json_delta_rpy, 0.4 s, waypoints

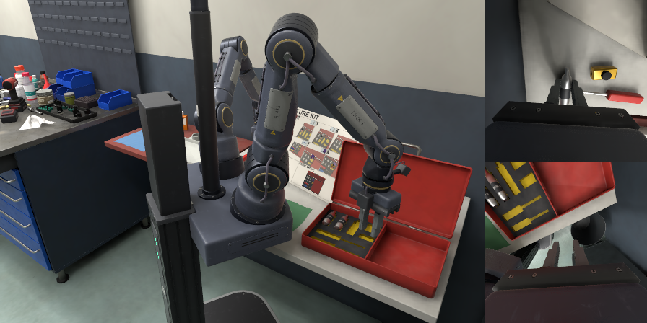R 252 -390 183, 0 0 -100, 16 -99 0, 26. L 394 487 23, 0 -1 -100, -84 -55 1, 20. Base. Camera -328 -930 741, 36 82 -45, 91 -41 -2

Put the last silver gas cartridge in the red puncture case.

{"right": {"position": {"x": -0.2, "y": -0.1, "z": 0.1}, "rotation": {"roll": 0.1, "pitch": 0.0, "yaw": 0.0}}, "left": {"position": {"x": -31.0, "y": -26.2, "z": 59.5}, "rotation": {"roll": 0.1, "pitch": -0.1, "yaw": 5.0}, "grip": 0.00}}
